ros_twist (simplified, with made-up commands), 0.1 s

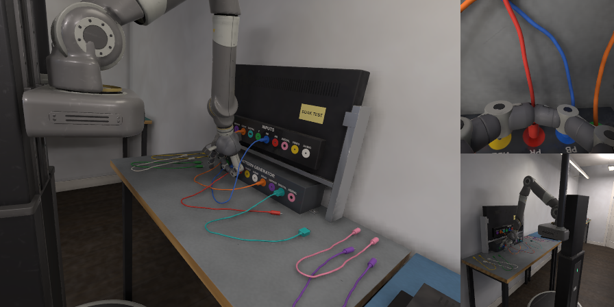R 520 188 42, 30 16 -94, -20 97 11, 0, tips 0 -14 159, 30 94 177, 0 4 161, -30 94 177. Base. Camera 93 -637 391, 43 85 -28, 90 -42 11

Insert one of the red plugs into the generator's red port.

twist: {linear: {x: 0.030, y: 0.008, z: 0.000}, angular: {x: -0.01, y: -0.02, z: 0.24}}
gripper: {position: 0.000}
thumb: {thumb_x: 0.000, thumb_y: 0.000, thumb_z: 0.000}
index: {index_x: 0.000, index_y: 0.000, index_z: 0.000}
middle: {middle_x: 0.000, middle_y: 0.000, middle_z: 0.000}
ring: {ring_x: 0.000, ring_y: 0.000, ring_z: 0.000}
cmd_vel: {linear: {x: 0.000, y: 0.000}, angular: {z: 0.00}}
